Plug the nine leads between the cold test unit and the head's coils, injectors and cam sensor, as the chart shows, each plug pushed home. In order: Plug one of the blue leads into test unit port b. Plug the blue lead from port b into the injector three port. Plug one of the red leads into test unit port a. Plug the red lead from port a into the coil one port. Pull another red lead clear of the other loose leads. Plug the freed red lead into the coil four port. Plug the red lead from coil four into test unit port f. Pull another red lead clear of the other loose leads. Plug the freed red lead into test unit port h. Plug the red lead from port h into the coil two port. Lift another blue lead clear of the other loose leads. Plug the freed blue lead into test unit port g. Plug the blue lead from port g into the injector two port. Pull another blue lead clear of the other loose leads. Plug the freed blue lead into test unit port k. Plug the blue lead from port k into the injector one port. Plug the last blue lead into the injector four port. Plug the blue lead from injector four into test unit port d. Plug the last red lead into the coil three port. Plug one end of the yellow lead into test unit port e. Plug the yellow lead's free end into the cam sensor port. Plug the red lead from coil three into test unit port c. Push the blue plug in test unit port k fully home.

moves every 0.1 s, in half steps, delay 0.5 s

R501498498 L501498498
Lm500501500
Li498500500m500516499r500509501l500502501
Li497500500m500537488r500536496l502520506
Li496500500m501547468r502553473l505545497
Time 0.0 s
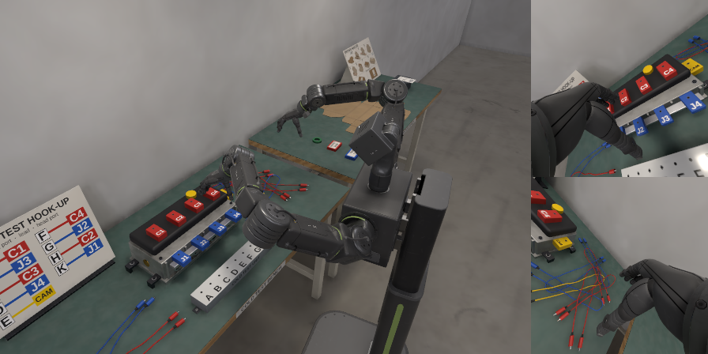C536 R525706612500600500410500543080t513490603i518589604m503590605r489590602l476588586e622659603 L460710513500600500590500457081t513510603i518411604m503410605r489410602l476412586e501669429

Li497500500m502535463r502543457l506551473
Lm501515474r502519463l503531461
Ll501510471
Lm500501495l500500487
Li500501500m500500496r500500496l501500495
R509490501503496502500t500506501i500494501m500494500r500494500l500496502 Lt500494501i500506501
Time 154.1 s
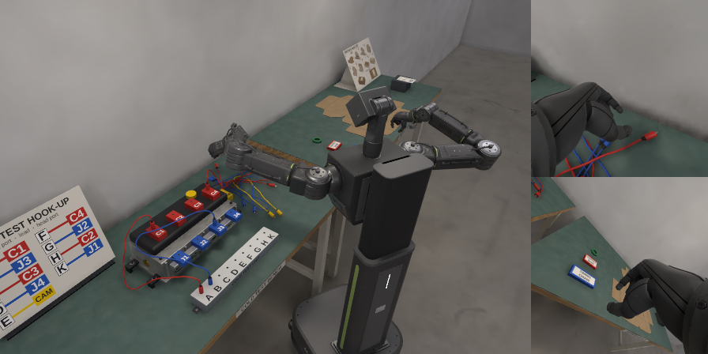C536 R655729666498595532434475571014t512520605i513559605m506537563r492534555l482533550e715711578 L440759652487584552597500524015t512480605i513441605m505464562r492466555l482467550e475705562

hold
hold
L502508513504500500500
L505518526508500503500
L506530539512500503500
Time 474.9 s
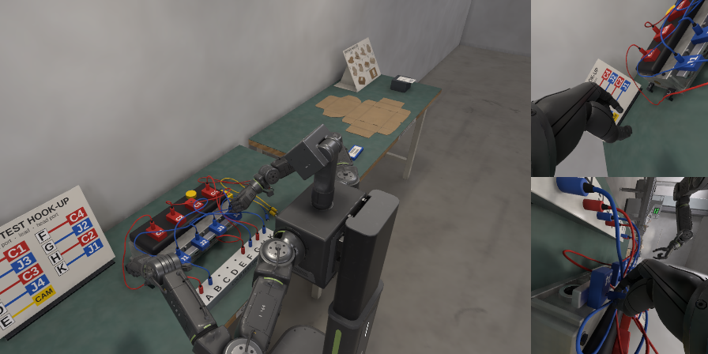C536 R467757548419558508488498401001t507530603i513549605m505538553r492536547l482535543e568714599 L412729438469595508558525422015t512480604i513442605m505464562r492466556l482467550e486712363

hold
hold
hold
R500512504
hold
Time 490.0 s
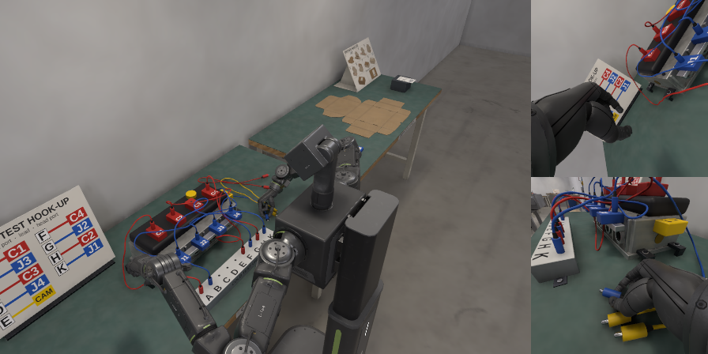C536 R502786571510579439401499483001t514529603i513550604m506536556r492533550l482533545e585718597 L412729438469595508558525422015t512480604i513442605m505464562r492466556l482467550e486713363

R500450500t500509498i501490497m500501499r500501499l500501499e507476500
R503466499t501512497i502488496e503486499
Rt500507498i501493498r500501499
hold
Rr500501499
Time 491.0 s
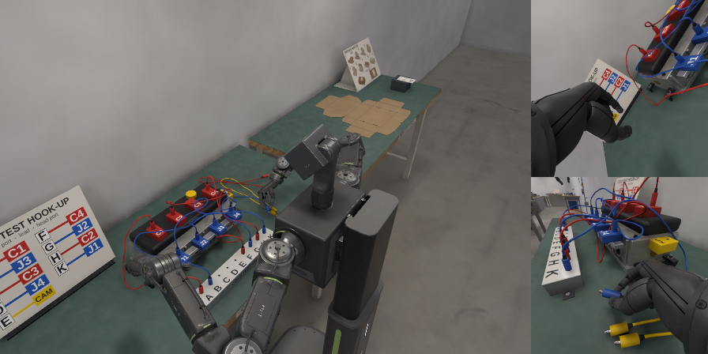C536 R502774572510579439401500483003t514529604i513551605m506538552r492535547l482535543e588713597 L412729438469595508558525422015t512480604i513442605m505464562r492466556l482467550e486713363

R528422541512482519500
R531406548516476524500t502509497
R535400550518472528500t502511496i502488496
R533400549520470532500t502514495i502486495
R533404546520468532500t502515495i503484494
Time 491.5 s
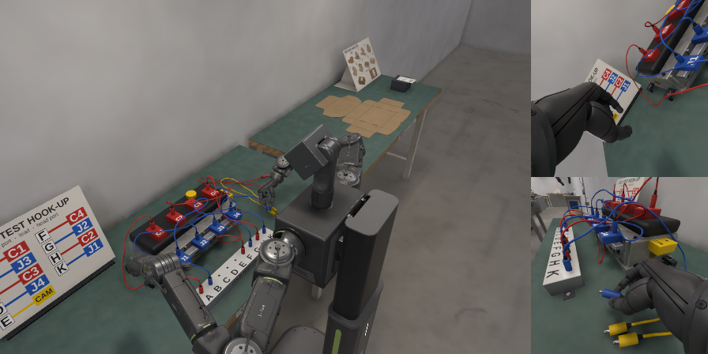C536 R503771573510580440402498481003t513529604i513551605m506538552r492536547l482535542e590713596 L412729438469595508558525422015t512480604i513442605m505464562r492466556l482467550e486713363

R530408540520468532500t501517494i503482493
R527410536520468532500t502519492i504481491
R526412530522470533500
R525414528521470534500
R521424523519474530500i504481492
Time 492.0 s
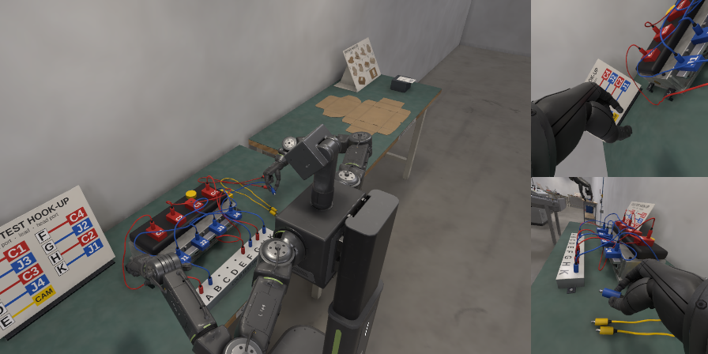C536 R509753583504588452408484464002t514529604i513551605m506538552r492536547l482535542e598710593 L412729438469595508558525422015t512480604i513442605m505464562r492466556l482467550e486713363

R518440516514478523500
R513454510511484516500
R510462506509486515500e499488497
R507464507509488515500t501512496i503486495
R507460504509486515500t500506498i501492497
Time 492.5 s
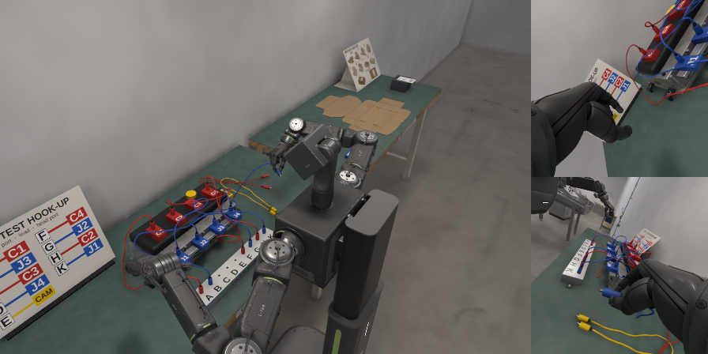C536 R514735591492594466424472442002t514530604i513550604m506538552r492536547l482535542e601708592 L412729438469595508558525422015t512480604i513442605m505464562r492466556l482467550e486713363

R507454500513484517500
R508448495513482520500t500507498
R506440490516480524500i501492498e510428485 Le499506502
R504434479518476528500e513432482
R503426469520474532500e511442483 Le497516501
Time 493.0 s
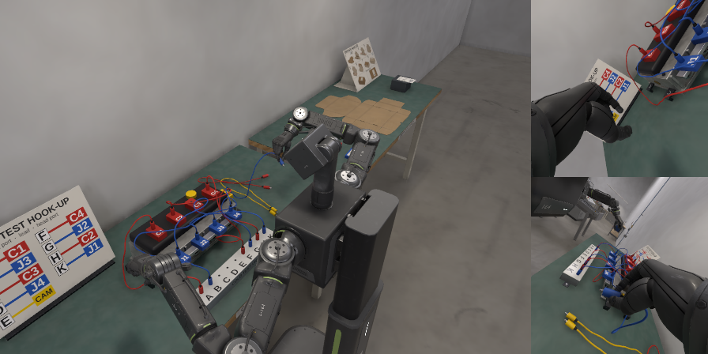C536 R515726593483595472435468431002t514529604i514551605m506538552r492536547l482535542e601706592 L412729438469595508558525422015t512480604i513442605m505464562r492466556l482467550e486712363

R501412461523472538500t500509497i501491497e512456484
R498418450523472538500e508478491
R492434441522472537500t501511496i502489496e501496498
R486442435521474534500t501513495i502487495e496500502
R482448430521474534500t501515494i503484494e495504504
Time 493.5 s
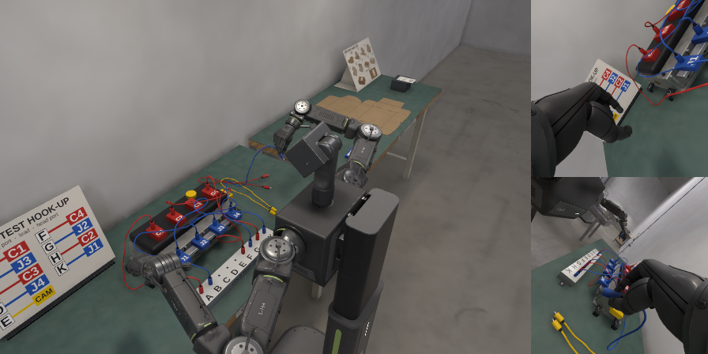C536 R515718592475594477447467422003t514528604i513551605m506538552r492536547l482535542e601700591 L412729438469595508558525422015t512480604i513442605m505464562r492466556l482467550e486712363

R478454425520474536500t501517494i503483493e492502505
R477460420520474536500t502519493i504481492e487500506
R472468412522474537500t502520492i504480491e487498506
R468476404522474537500e482490506
R462488394522474537500e481482504
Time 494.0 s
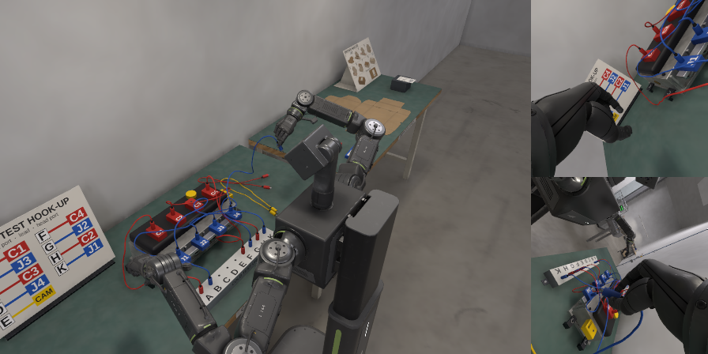C536 R513701581453587486474472408002t514529604i513550605m506538552r492536547l482535542e602694590 L412729438469595508558525422015t512480604i513442605m505464562r492466556l482467550e486713363

R458496386520474536500e475470503
R458506389518478532500
R461512403511484524500
R466516415508490517500
R468516423504492512500e460480508
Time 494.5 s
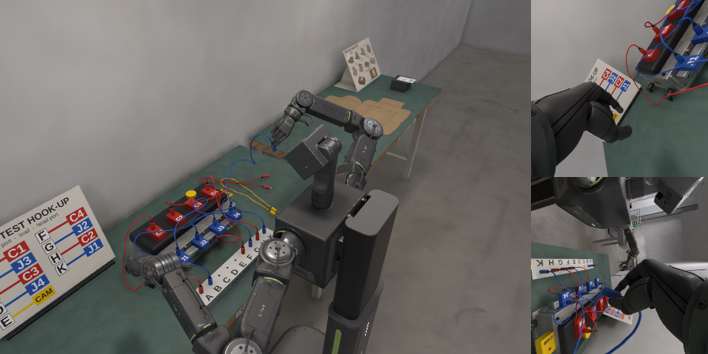C536 R506694564435575489498484401002t514530604i513550605m506538552r492536547l482535542e599693591 L412729438469595508558525422015t512480604i513442605m505464562r492466556l482467550e486713363

R468518426504494509500e451486510
R467522428e447484509
R467524428e443484509
R468524426e440478505
R469526429e438474501
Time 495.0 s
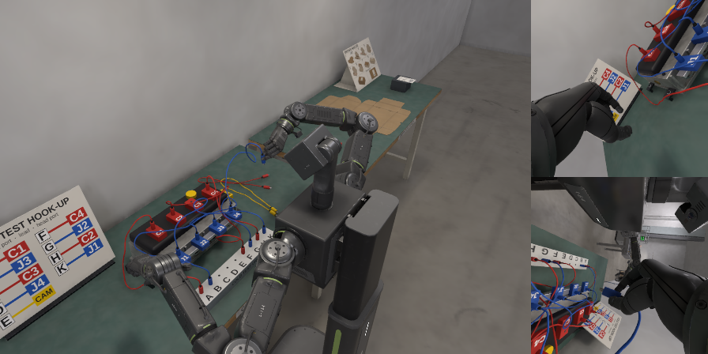C536 R497695545424564488512495401002t515530604i513550605m506538552r492536547l482535542e594688592 L412729438469595508558525422015t512480604i513442605m505464562r492466556l482467550e486713363

R469528429e439466495
R470532432e438460490
R470532432e435456483
R468534433e433452479
R470538434e431450474
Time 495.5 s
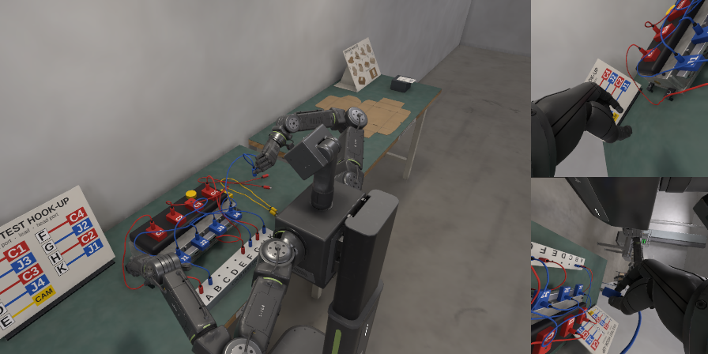C536 R489700529423562487514498401002t515530604i513550605m506538552r492536547l482535542e580682593 L412729438469595508558525422015t512480604i513442605m505464562r492466556l482467550e486713363

R469542436e430448466
R471544437t500520492e429446458
R470548442e428446453
R473554448
R474558451
